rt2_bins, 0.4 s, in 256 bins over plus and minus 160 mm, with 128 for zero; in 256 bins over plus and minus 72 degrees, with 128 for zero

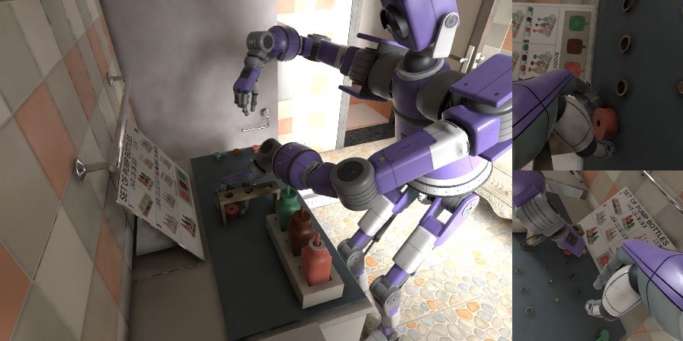R 394 -361 1066, 0 0 -100, 84 54 0, 10, tips 15 29 124, 15 65 125, 6 43 74, -10 40 65. L 554 -157 849, 44 40 -81, -68 74 0, 55, tips 15 -12 124, 24 -82 126, 6 -82 125, -10 -40 66. Base. Camera 744 548 1497, -30 -76 -57, -92 40 -5

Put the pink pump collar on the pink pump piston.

0 128 128 128 128 128 128 228 128 128 128 128 128 128 128 128 128 128 128 128 128 128 128 128 128 128 139 128 124 128 128 134 128 128 133 128 128 128 128 128 128 128
